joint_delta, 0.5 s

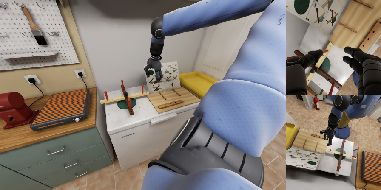R joints 12 127 -11 126 -66 12 -53, 525 -656 257, 24 -23 -94, -97 0 -24, 59, tips 0 -42 176, 15 40 178, -15 40 178. Torso joints 607. Base. Head -49 35. Camera 111 -74 590, 54 -61 -58, -75 -66 0

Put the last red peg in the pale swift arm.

done
